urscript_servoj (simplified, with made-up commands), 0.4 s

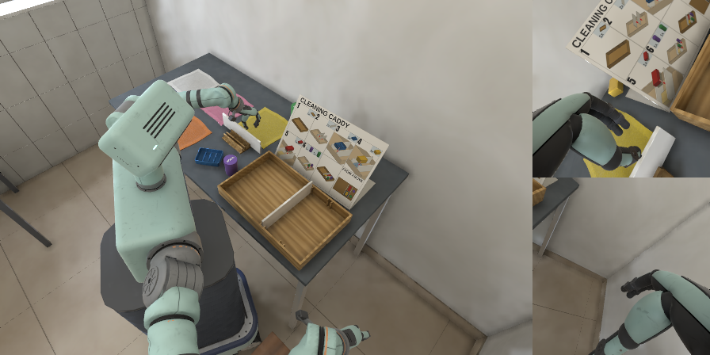R joints -41 94 33 126 81 -53 52, 365 -425 1003, 0 0 -100, 100 0 0, 81, tips 13 -10 103, 18 89 104, 3 90 105. L joints -10 68 15 120 78 -78 50, 393 444 965, 1 -1 -100, -100 -9 -1, 26, tips 13 -20 104, 18 -59 106, 3 -59 105. Torso joints 288. Base. Camera 133 -517 1858, 20 59 -78, 95 -32 0
right: servoj([-0.7103, 1.6347, 0.5700, 2.2011, 1.4180, -0.9245, 0.9159])
right: rq_move(0)
right: set_thumb([0.013, -0.010, 0.103])
right: set_index([0.018, 0.089, 0.104])
right: set_middle([0.003, 0.090, 0.105])
left: servoj([-0.1700, 1.1936, 0.2532, 2.1031, 1.3568, -1.3665, 0.8749])
left: rq_move(172)
left: set_thumb([0.013, -0.020, 0.104])
left: set_index([0.018, -0.059, 0.106])
left: set_middle([0.003, -0.059, 0.105])
set_torso([0.288])
set_base([0.000, 0.000, 0.0000])

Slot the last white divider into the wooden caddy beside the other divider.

right: servoj([-0.7101, 1.6355, 0.5696, 2.2013, 1.4171, -0.9249, 0.9172])
left: servoj([-0.2786, 1.1510, 0.3771, 1.9962, 1.2935, -1.3761, 0.9406])
left: rq_move(173)
left: set_index([0.018, -0.058, 0.106])
left: set_middle([0.003, -0.058, 0.105])
set_base([0.000, 0.000, -0.0001])
